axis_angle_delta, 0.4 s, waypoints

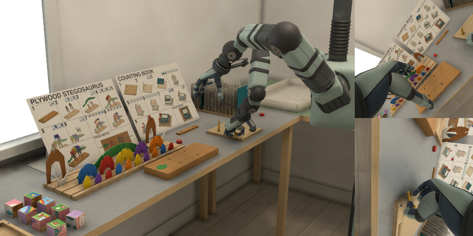R 427 -153 23, -14 -58 -80, 98 4 -20, 9, tips 14 24 90, 15 55 92, 5 36 62, -8 34 55. L 483 133 265, 1 0 -100, -91 41 -1, 81, tips 13 10 103, 18 -89 104, 3 -89 105, -11 -90 102. Base. Camera 144 1756 694, 26 -92 -30, -96 -27 0

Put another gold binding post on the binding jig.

right position: 0.0 0.1 -0.7; rotation: 0.80 -0.58 0.18 0.1; gripper: 0.9; thumb: 0.0 0.0 0.0; index: 0.0 0.0 0.0; middle: 0.0 0.0 -0.1; ring: 0.0 -0.1 0.0
left position: 0.0 0.0 0.0
base: 0.0 0.0 0.0
